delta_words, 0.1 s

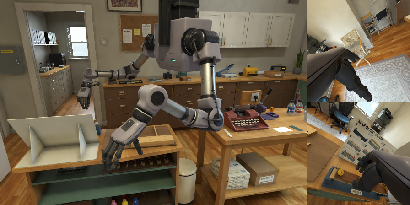R -484 424 1259, 0 100 0, -4 0 -100, 32, tips 15 23 124, 23 70 125, 5 70 125, -11 40 66, -27 37 60. L -99 353 524, 0 100 0, 86 0 50, 96, tips 15 12 123, 26 -105 124, 5 -106 125, -16 -106 122, -40 -102 103. Base. Camera 1478, 0 30 95, 100 1 0

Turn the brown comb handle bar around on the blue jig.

R right 0 tipaway 0 close 1t500500500i500500500m500500500r500500499l500500499 L right 0t500500500 B497496506
